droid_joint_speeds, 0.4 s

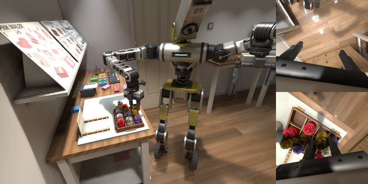R joints 90 53 -98 113 87 -82 68, 404 -213 106, 0 0 -100, 15 99 0, 36. L joints -14 112 34 118 -62 96 -142, 330 331 303, 0 0 -100, 0 100 0, 110. Torso joints 406. Base. Camera 1065 116 597, -81 -37 -46, -38 92 -7

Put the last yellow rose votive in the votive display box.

[-0.04, -0.01, -0.01, -0.01, -0.04, 0.03, 0.00, 0.69, 0.00, 0.00, 0.00, 0.00, 0.00, 0.00, 0.00, 0.00, 0.000, 0.000, 0.000, 0.000]
